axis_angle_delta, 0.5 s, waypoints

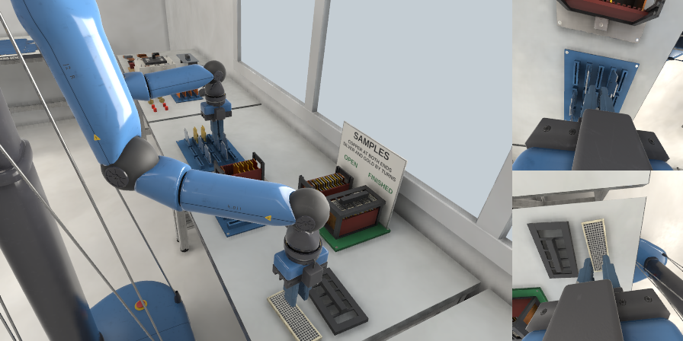R 396 -447 881, 0 0 -100, -99 -12 0, 20. L 460 227 915, 0 -1 -100, -100 -1 0, 9. Base. Camera 122 -825 1478, 36 76 -54, 91 -41 2

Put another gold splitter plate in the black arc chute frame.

right position: 0.0 0.0 0.0
left position: -0.5 14.1 -0.1; rotation: 0.99 0.13 0.01 0.4; gripper: 1.0
base: 0.0 0.0 0.0
